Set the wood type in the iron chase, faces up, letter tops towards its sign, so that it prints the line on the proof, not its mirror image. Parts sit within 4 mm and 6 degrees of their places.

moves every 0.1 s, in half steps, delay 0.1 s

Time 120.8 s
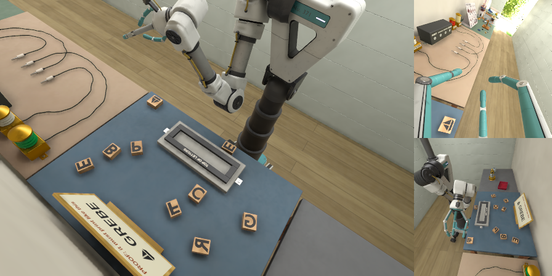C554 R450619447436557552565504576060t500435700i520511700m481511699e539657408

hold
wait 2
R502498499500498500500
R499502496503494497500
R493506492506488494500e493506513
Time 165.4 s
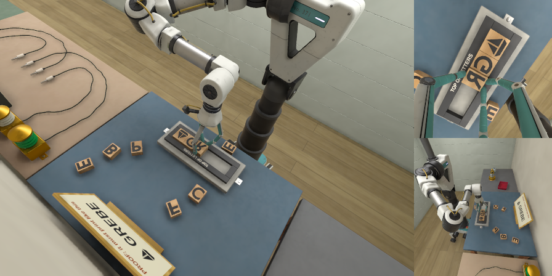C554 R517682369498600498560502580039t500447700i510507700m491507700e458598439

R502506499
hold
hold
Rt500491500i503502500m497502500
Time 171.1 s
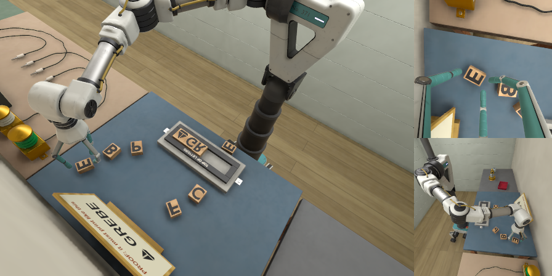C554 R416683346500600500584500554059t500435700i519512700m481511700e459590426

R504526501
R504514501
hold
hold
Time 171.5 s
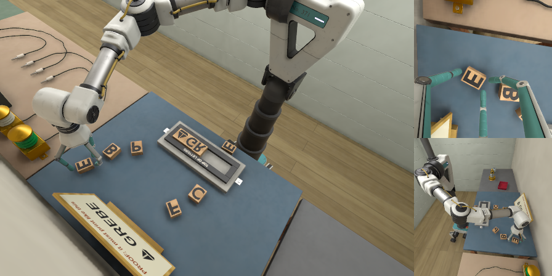C554 R416688346500600500584500554059t500435700i519512700m481511700e460592425

hold
Rt500509500i497498501m503498501
hold
Rt500509500i497497500m503498500
Rt500509500i495497500m505497500
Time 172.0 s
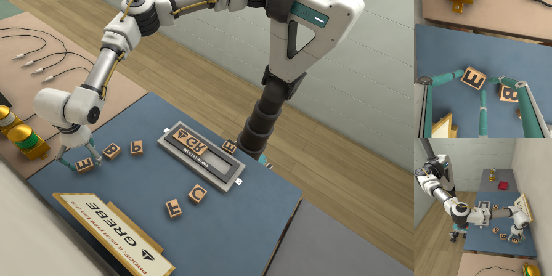C554 R416689346500600500584500554051t500442700i517510700m483510700e460592425

Rt500508500i495497500
Rt500509500m505497500
Rt500509499i495495498m505494498
Ri495493498m505492498
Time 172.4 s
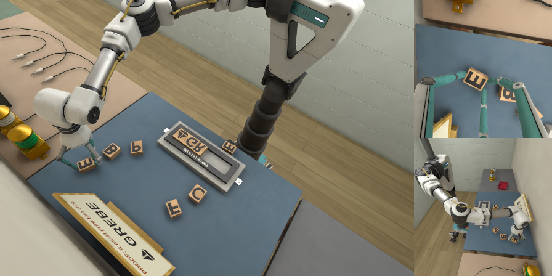C554 R416689346500600500584500554042t500448700i513509701m488509701e460592425

Rt500509499i496491497m504491497
Ri496491497m504491497
Rt500509499i496491497m504491497
hold
hold
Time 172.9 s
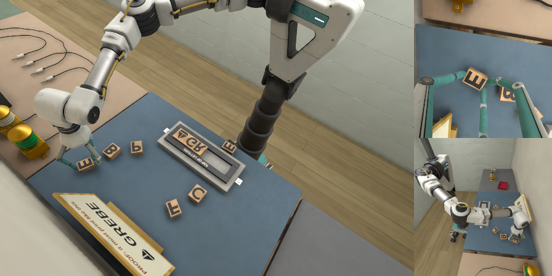C554 R416689346500600500584500554039t500447699i510507699m490507700e460592425

R503482501
R504464501
R515436501500502500500
R533418504500508500500
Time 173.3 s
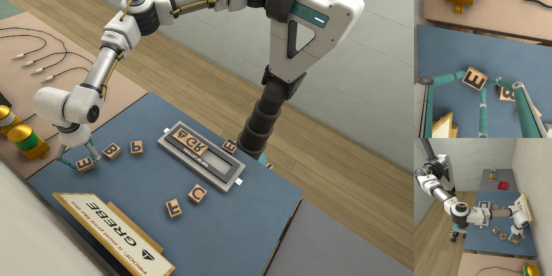C554 R416687346500600500584500554039t500446699i510506699m490506699e460591425

R567418506500522500500e482460550
R601430508498540501500
R621454506498560501500
R630474505498576501500
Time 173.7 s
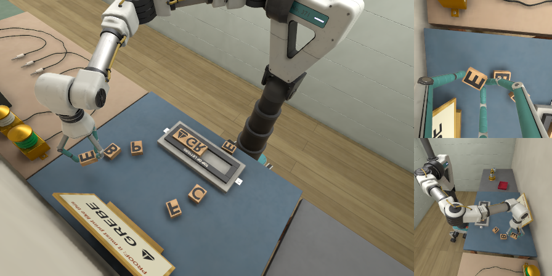C554 R424675347499600499589501545039t500446699i510506699m490506699e457586433

R622488501497586499500
R615496499496590499500
R606496498496592499500e500510513
R604496497496594499500e501510510
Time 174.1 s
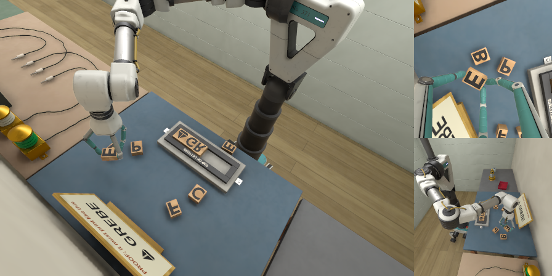C554 R443672347498600498600502503039t500446699i510506699m490506699e455586439

R600496498495594497500e502512506
R598498498495594497500e502516506
R594498500493594498500
R593498502493594498500
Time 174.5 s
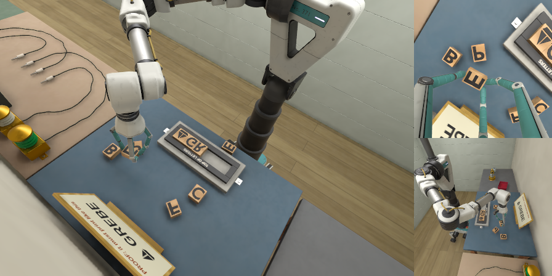C554 R459672347497600496588501453039t500446699i510506699m490506699e456588440

R591496503492594496500
R590496505492594496500
R588496506492594496500
R588496508494592495500e506524494
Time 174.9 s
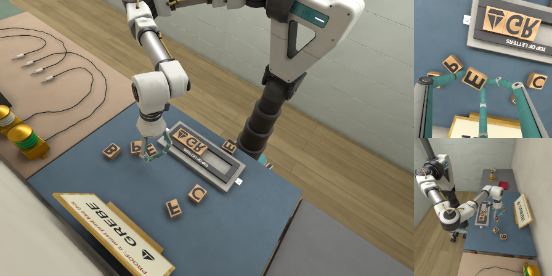C554 R474672347496600494553497415039t500446699i510506699m490506699e456592440

R587496510492592494500e507524496
R588496512492592494500
R591496515492594494500
R596496518492592494500
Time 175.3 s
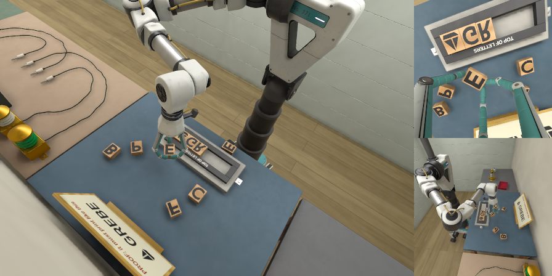C554 R488672348495600492504493400039t500446699i510506699m490506699e458596439

R607496521492586494500
R616498522492576494500
R614502523494558495500
R605506519497540497500e521536466
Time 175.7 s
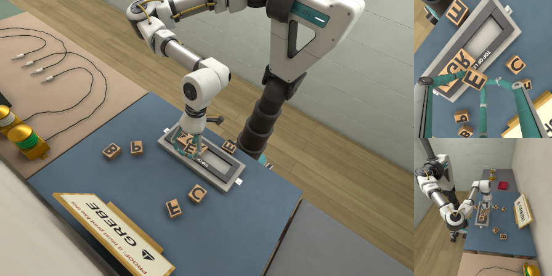C554 R504671351493599491457489410039t500446699i510506699m490506699e460603435

R578512513
R551516509
R528514504
R513510502500502500500
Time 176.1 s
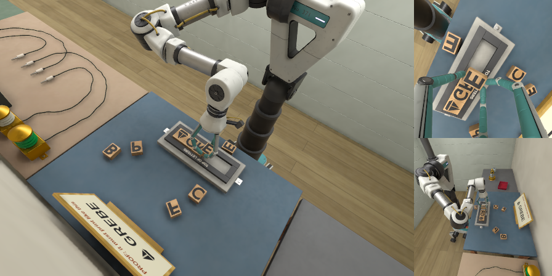C554 R517673354493599490442488419039t500446699i510506699m490506699e464608430

hold
hold
hold
hold
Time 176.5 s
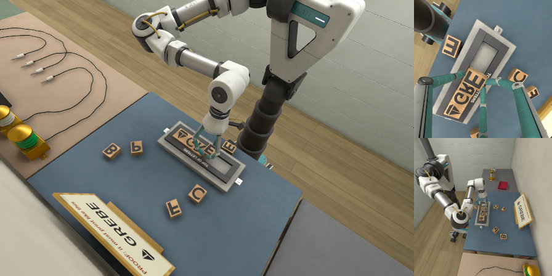C554 R519675354493599490441488420039t500446699i510506699m490506699e464609429

hold
hold
R502500499
hold
hold
R502498499
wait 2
R502510499
R503522501
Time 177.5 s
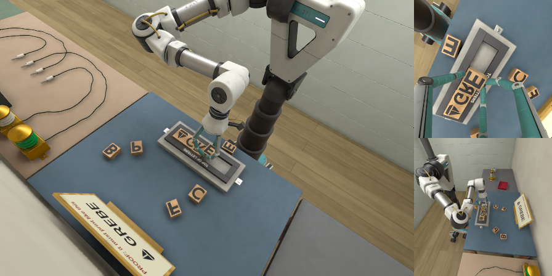C554 R519675354493599490441488420039t500446699i510506699m490506699e464609429

R503526501
R503522501
R503514503500502500500
R503510503504502499500
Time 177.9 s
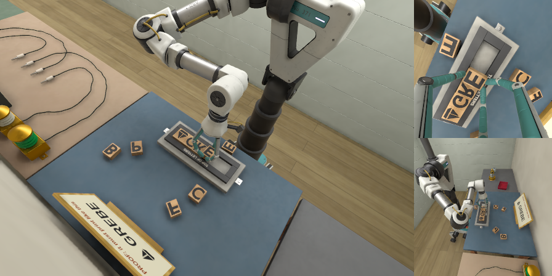C554 R518679354493599490441488420039t500446699i510506699m490506699e465611430

R500508500508500493500
R497508497515500489500
R494512495515500489500
R494514495512500492500
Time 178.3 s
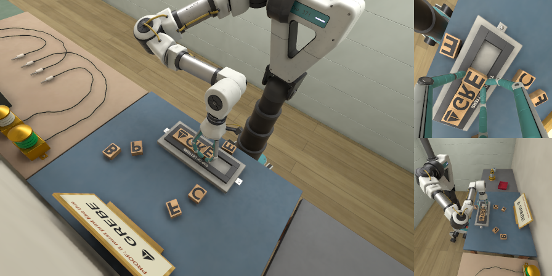C554 R518681354496600494441493420039t500446699i510506699m490506699e465612430

R496514499
R498512501
hold
R502502499
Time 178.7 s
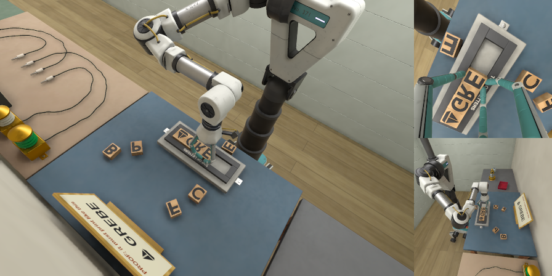C554 R517683354500600500441499420039t500446699i510506699m490506699e465612429

hold
hold
Rt500491500i503502499m497502499
hold
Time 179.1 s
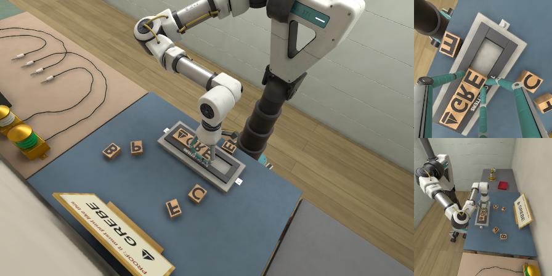C554 R517684354500600500441500420039t500446699i510506699m490506699e466612429

Rt500491500
Rt500494500i505503501m495503501
Rt500498500i506503501m494503501
hold
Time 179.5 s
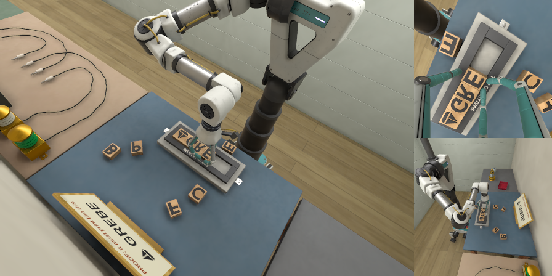C554 R517684354500600500441499420054t500435699i515509699m485509699e466612429

hold
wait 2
R499482498m499500500
R493468498i501500500
R463458497
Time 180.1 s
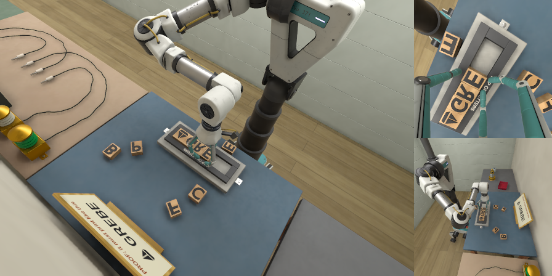C554 R517683354500600500441500420059t500435699i518511699m481511699e465612429

R430458499
R395468500
R372480501500498500500e471454560
R360490500
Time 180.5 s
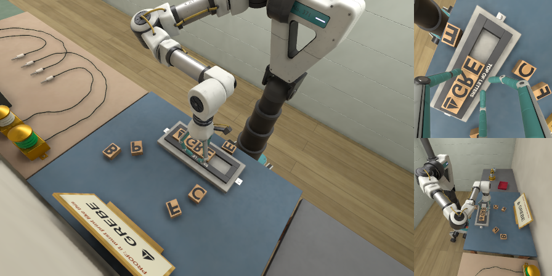C554 R508677354499600500441499420060t500435699i519511699m481511699e462607433

R353494500500496500500
R353496500
R353496500500496500500
R354498502500496500500
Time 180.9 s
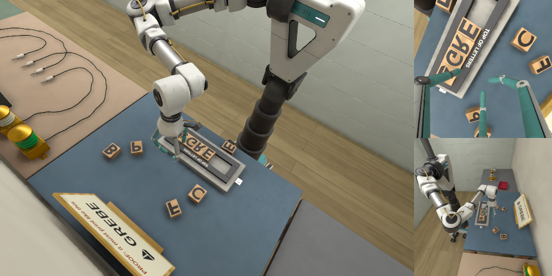C554 R484676354500600500442500419060t500435699i519511699m481511699e459601442

R353496500
R353496500501496502500
R353498500
R354500502501496502500e496480493
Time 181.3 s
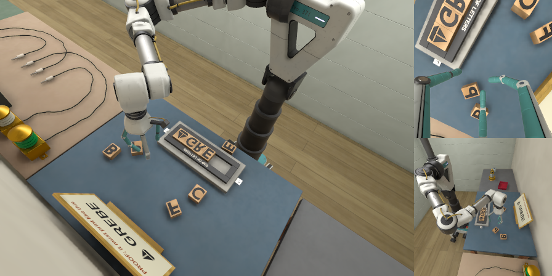C554 R460676354501600500444500417060t500435699i519511699m481511699e457597445

R356502502
R370510501
R391522501498498501500
R427530500
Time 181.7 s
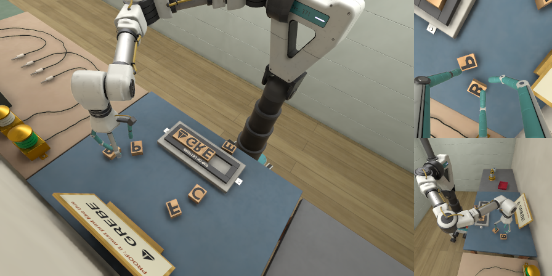C554 R436677354501600500445501416060t500435699i519511699m481511699e457595443

R458530501
R484522501
R496512501
hold
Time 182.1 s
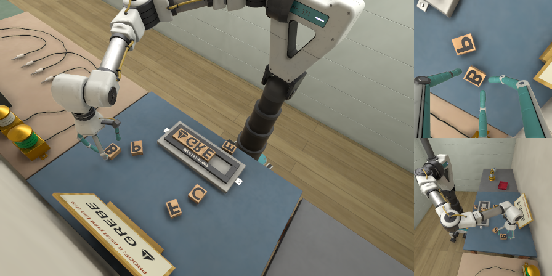C554 R427682354501600500446501416060t500435699i519511699m481511699e458596440

hold
hold
R504498501
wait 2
R502514499
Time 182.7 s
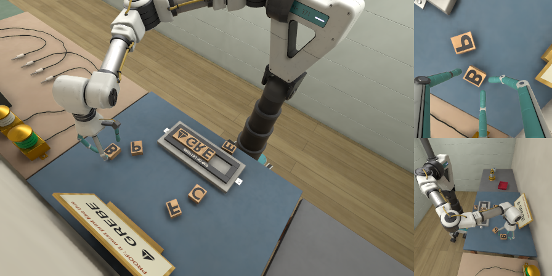C554 R426683354501600500446500416060t500435699i519511699m481511699e458597440

R503528501
R503534501
R503526501
hold
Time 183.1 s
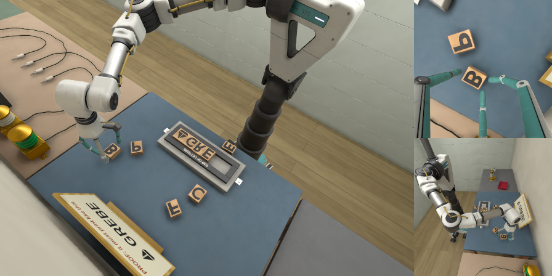C554 R426687354501600500446500416060t500435699i519511699m481511699e458598439

hold
R504500499
hold
hold
hold
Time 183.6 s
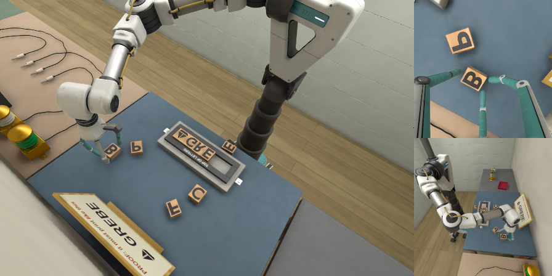C554 R426689354501600500446500416060t500435699i519511699m481511699e459599439

Rt500509500i497499501m503499501
hold
Rt500509500i497498501m503498501
Rt500508500i496497500m504497500
Rt500507500i495497499m505497499
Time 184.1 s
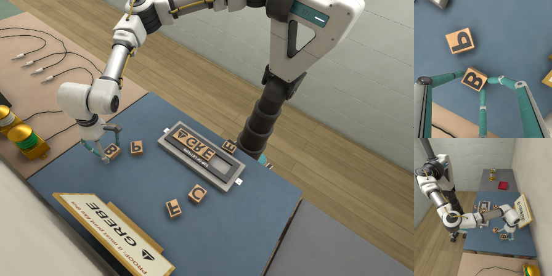C554 R426689354501600500446500416050t500444699i517510700m483510700e459599439

Rt500507500i495497499m505497499
Rt500507500i495496499m505496499
Rt500507500i496495499m505495499
Rt500508500i497494499m504493498
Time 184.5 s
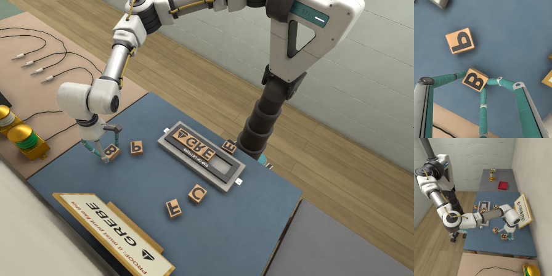C554 R426689354501600500446500416041t500448699i512509700m489509700e459599439

Ri497492499m504491498
Ri497491498m504491497
Ri496491498
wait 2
R503482501
R504464501
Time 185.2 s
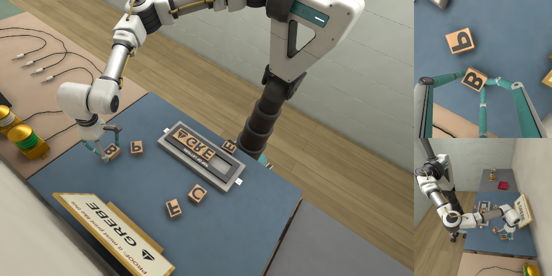C554 R426689354501600500446500416039t500446699i510506700m490506699e459599439

R515436500
R532420500e488466516
R564418497501502502500
R595430495499502503500
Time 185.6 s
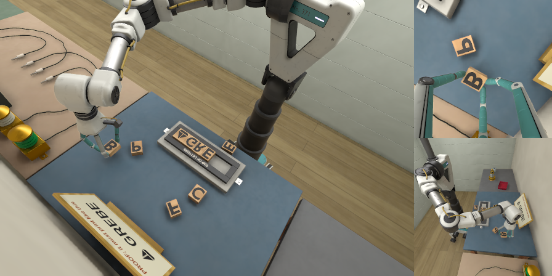C554 R429679354500600499446500416039t500446699i510506700m490506699e458596441

R620454494
R630472494497502503500
R639486494496502501500
R641492493496502501500
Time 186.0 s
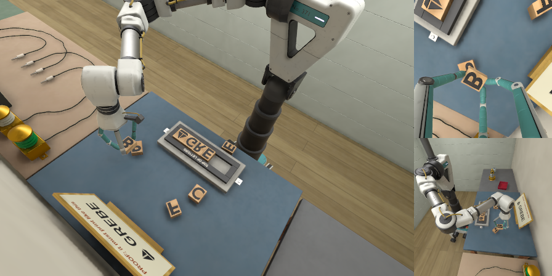C554 R447672352498600498445498417039t500446699i510506700m490506699e457594445

R641496495496502501500e503512501
R641496493495502504500
R641496493495502504500
R641496493494504502500
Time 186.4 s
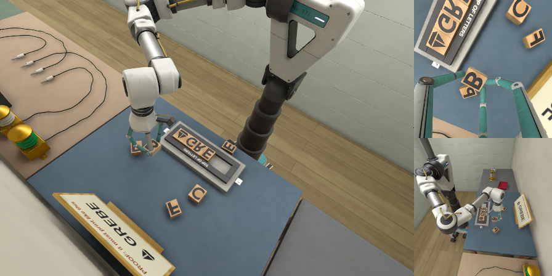C554 R469672351496600496444494418039t500446699i510506700m490506699e457596445

R642496493496504501500
R641498493496502501500
R641496493495502504500
R641498495e519528446
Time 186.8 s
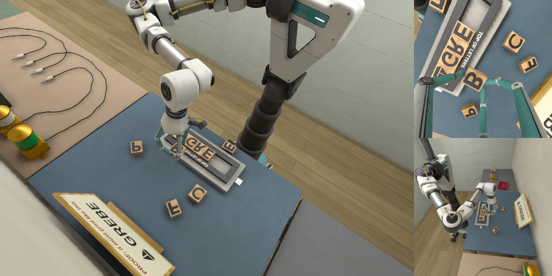C554 R491672350495600493442491419039t500446699i510506700m490506699e459601440

R643498495496502501500e524530438
R639498494496502501500e529530432
R628502493e531532433
R610506495e533530439
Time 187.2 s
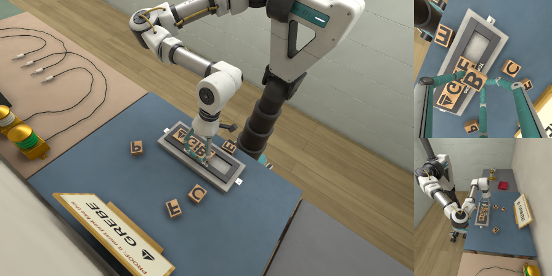C554 R513672349493599491442488420039t500446699i510506700m490506699e463606429

R580512496e525526459
R552516498e518520478
R527514500
hold
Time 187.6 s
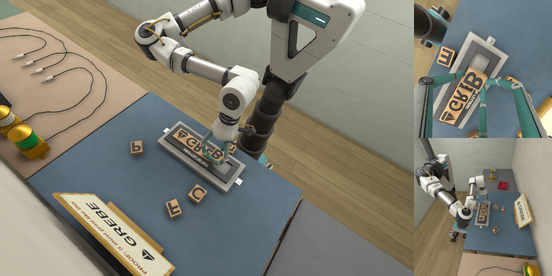C554 R526674348493599490442488420039t500446699i510506700m490506699e468610420

R506504500
hold
R502500499
hold
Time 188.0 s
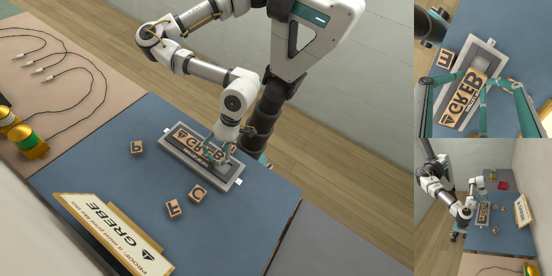C554 R527675348493599490442488420039t500446699i510506700m490506699e468611420

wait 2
R503510501498500501500
R503520501
R503526501
R503522501499500498500
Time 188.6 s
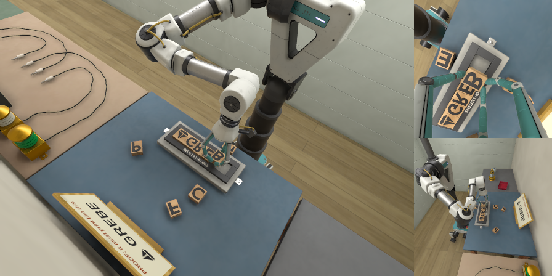C554 R527676348493599490442488420039t500446699i510506700m490506699e469612421

R503516501501500497500
R503510501503500497500
R502508499510500493500
R499508496515500489500
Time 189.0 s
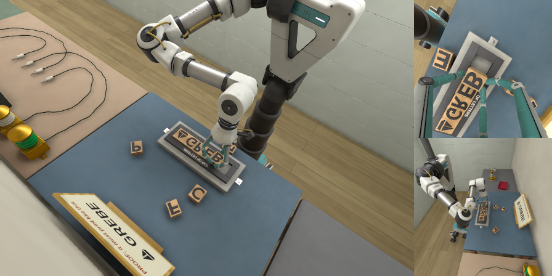C554 R527680348494599490441489420039t500446699i510506700m490506699e469614422

R494512495515500489500
R492514496512500492500
R496514499
R498512501
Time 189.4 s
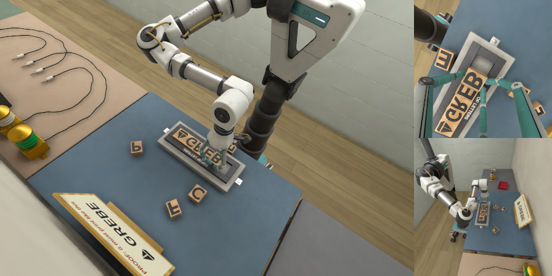C554 R526682348500600498441498419039t500446699i510506700m490506699e469613421

hold
hold
hold
hold
